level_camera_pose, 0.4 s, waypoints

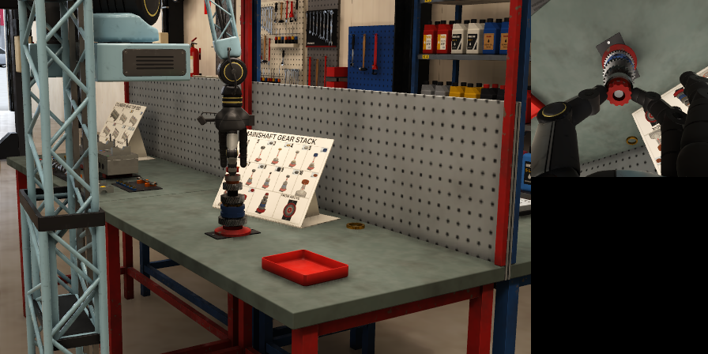R -95 339 2136, 0 100 0, -2 0 100, 31, tips 0 -29 175, 30 95 176, 0 25 177, -30 94 176. Camera 544, 0 17 99, 100 -1 0
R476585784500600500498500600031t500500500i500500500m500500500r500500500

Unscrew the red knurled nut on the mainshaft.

R476584784500600500443500582015t500516495i500501500m500475491r500501500
